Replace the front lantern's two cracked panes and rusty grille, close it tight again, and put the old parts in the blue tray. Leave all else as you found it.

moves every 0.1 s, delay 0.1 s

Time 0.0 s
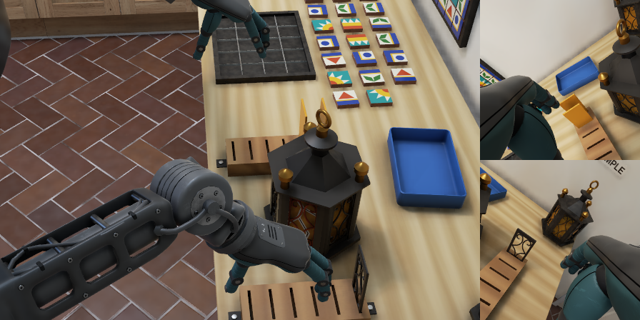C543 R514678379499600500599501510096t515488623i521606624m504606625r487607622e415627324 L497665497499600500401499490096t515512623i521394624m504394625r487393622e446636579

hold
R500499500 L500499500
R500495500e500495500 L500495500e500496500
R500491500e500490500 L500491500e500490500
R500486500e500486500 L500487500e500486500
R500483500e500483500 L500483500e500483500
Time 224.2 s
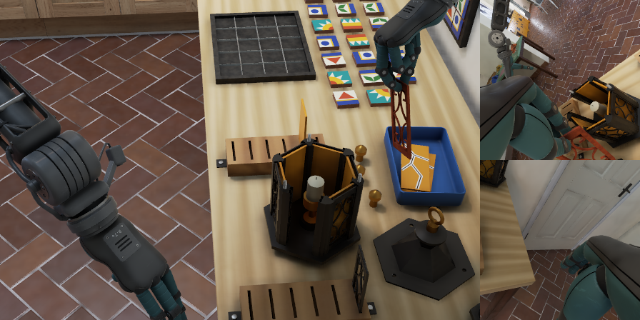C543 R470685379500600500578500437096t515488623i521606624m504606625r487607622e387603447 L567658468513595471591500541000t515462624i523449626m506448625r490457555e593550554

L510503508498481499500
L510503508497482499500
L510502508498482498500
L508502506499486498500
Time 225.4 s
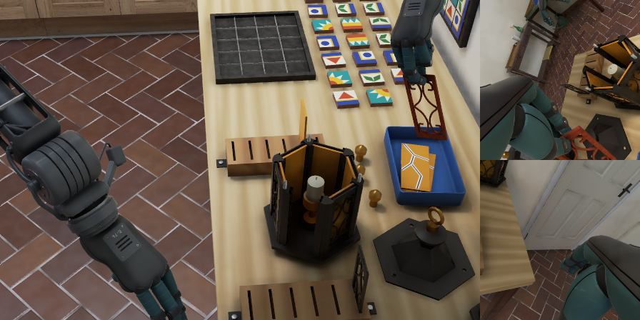C543 R470685379500600500578500437096t515488623i521606624m504606625r487607622e387603447 L577661476533592480553500585000t514462624i523449626m506448625r490457555e592544556

L507503505499488499500
L502501502500495500500
hold
hold
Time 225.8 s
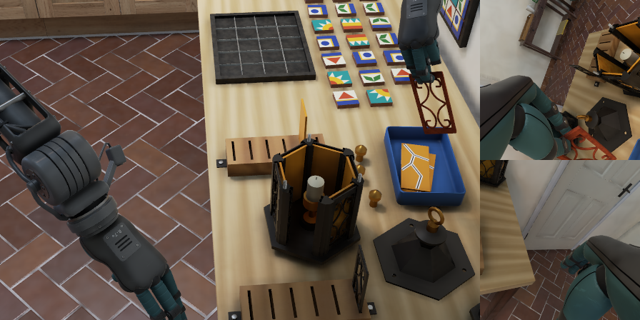C543 R470685379500600500578500437096t515488623i521606624m504606625r487607622e387603447 L581662478538591485537500593000t514462624i523449626m506448625r490457555e591545557

L504502503500493498500
L509504506499485498500
L510505507499481498500
L510505507500481497500
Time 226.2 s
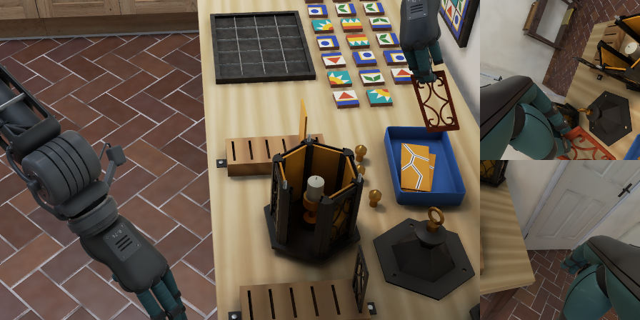C543 R470685379500600500578500437096t515488623i521606624m504606625r487607622e387603447 L582663479541590489527500596000t514462624i523449626m506448625r490457555e591546556

L509506506500481497500
L509507506500481497500
L509508506500481497500
L509508505500481497500
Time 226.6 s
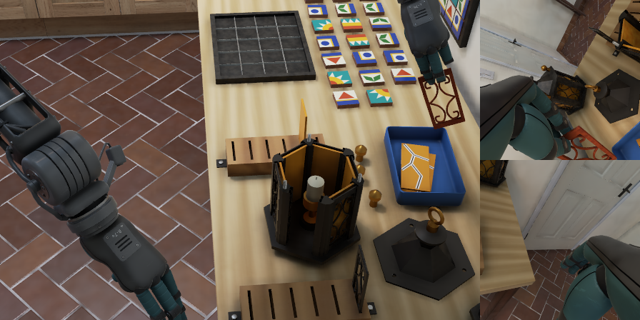C543 R470685379500600500578500437096t515488623i521606624m504606625r487607622e387603447 L587666483546589501498500600000t514462624i523449626m506448625r490457555e592551556

L508509505500481497500
L508509505501482497500
L508510504501482498500
L508510504501481498500
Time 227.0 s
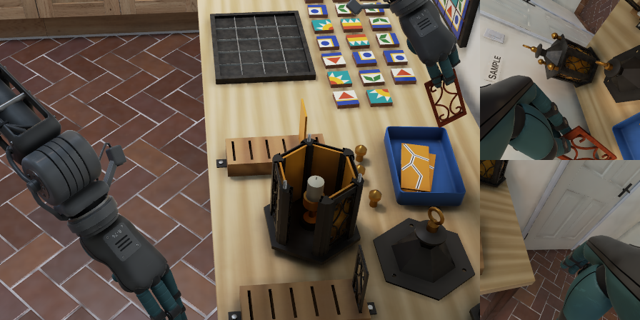C543 R470685379500600500578500437096t515488623i521606624m504606625r487607622e387603447 L590670486548587515470500595000t514462624i523449626m506448625r490457555e591559554

L507511503501481497500
L507512503501481497500
L506512503501481498500
L506512502502482498500
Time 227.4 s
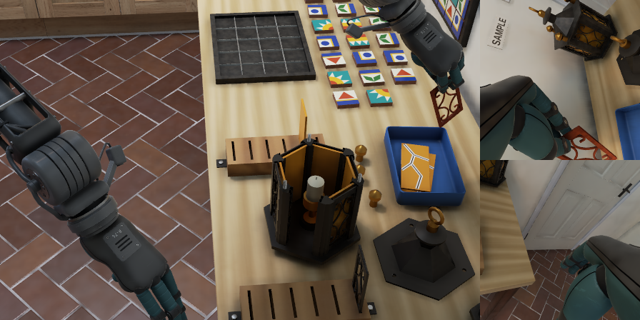C543 R470685379500600500578500437096t515488623i521606624m504606625r487607622e387603447 L594674488544585529444500583000t514462624i523449626m506448625r490457555e590569551

L506512502502482498500
L505512501502481498500
L504512500502482499500e491524491
L503512500502484499500e481527500
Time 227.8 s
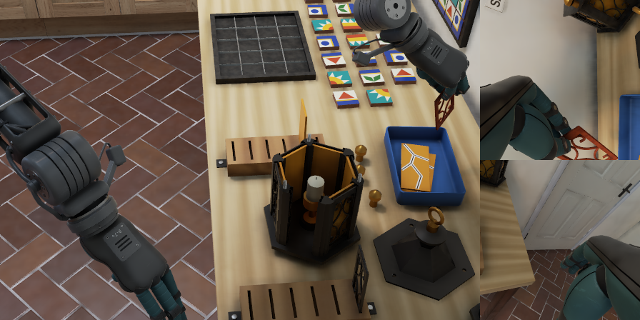C543 R470685379500600500578500437096t515488623i521606624m504606625r487607622e387603447 L596680489536583543424500564000t514462624i523449626m506448625r490457555e588579547

L504512501502484499500e470532506
L504513502503482499500e466534504
L504514501503482498500e467534497
L503514500502482498500e470531492
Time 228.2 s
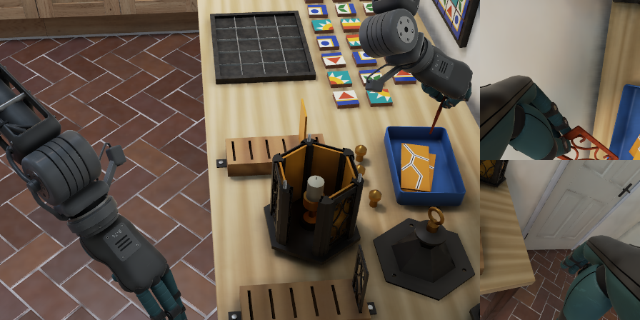C543 R470685379500600500578500437096t515488623i521606624m504606625r487607622e387603447 L597685490525581554410499543000t514462624i523449626m506448625r490457555e577592547

L502514501502482499500e473528488
L503513500502482499500e475526485
L502511499502484500500e477523484
L501509499502487500500e479519486
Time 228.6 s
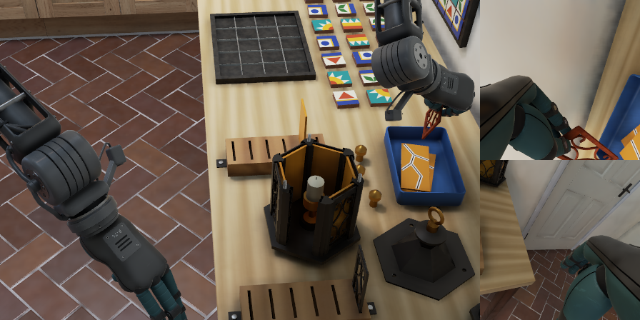C543 R470685379500600500578500437096t515488623i521606624m504606625r487607622e387603447 L598691491510578561401500516000t514462624i523449626m506448625r490457555e565605542

L501507500502491500500i498509497e482514489
L501504500501495499500e487509493
L500502500e493505497
L500501500500500500500
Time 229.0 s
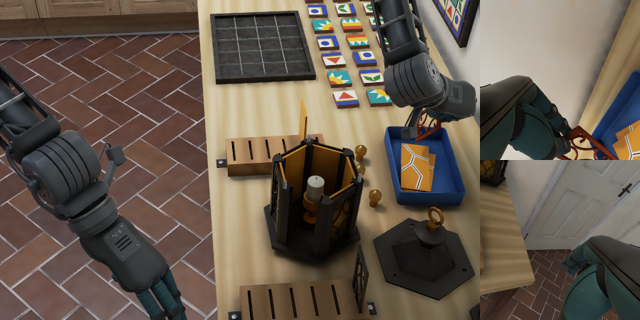C543 R470685379500600500578500437096t515488623i521606624m504606625r487607622e387603447 L598695490501577564400500501000t514462624i523449626m506448625r490457555e557611538

hold
hold
hold
L500503500
